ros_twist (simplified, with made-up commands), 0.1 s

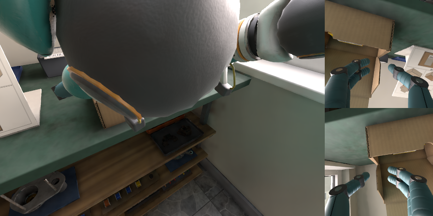R 470 -243 914, 90 5 -43, -1 100 9, 41, tips 0 -30 145, 12 28 147, -12 28 147. L 458 -38 911, 88 13 -45, -20 97 -13, 41, tips 0 30 146, 12 -28 146, -12 -28 147. Base. Head -27 38. Camera 184 -39 1033, 70 -36 -62, -45 -89 0

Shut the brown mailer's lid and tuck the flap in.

right_twist: {linear: {x: -0.052, y: -0.165, z: 0.012}, angular: {x: -0.01, y: 1.03, z: 0.22}}
right_gripper: {position: 0.059}
right_thumb: {thumb_x: 0.000, thumb_y: -0.087, thumb_z: 0.000}
right_index: {index_x: 0.000, index_y: 0.084, index_z: 0.000}
right_middle: {middle_x: 0.000, middle_y: 0.083, middle_z: 0.000}
left_twist: {linear: {x: -0.093, y: -0.116, z: 0.131}, angular: {x: 0.00, y: 0.00, z: 0.00}}
left_gripper: {position: 0.024}
left_thumb: {thumb_x: 0.000, thumb_y: -0.060, thumb_z: 0.000}
left_index: {index_x: 0.000, index_y: 0.056, index_z: 0.000}
left_middle: {middle_x: 0.000, middle_y: 0.062, middle_z: 0.000}
cmd_vel: {linear: {x: 0.000, y: 0.000}, angular: {z: 0.00}}
head: {pan: 0.00, tilt: 0.00}
